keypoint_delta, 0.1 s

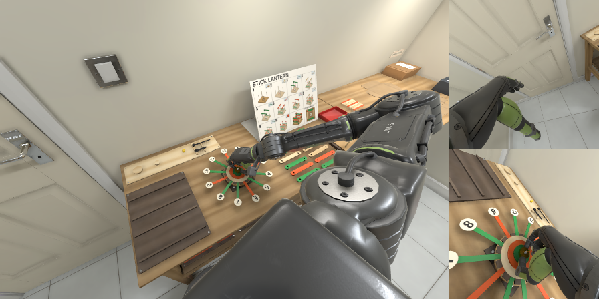R 57 574 399, -1 100 0, -82 -1 57, 11, tips 17 29 106, 17 64 108, 6 45 62, -10 42 56, -22 42 51. L -571 263 -174, 0 100 0, 66 0 -75, 96, tips 15 12 123, 21 -106 124, 4 -106 125, -13 -107 122, -28 -104 102. Base. Head -41 48. Camera 607, 0 74 67, 100 0 0

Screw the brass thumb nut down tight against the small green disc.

R499500498490501502516501498t501505498i501492497m500500500r500500500l500500500 L500500500500500499500500499 B500500500
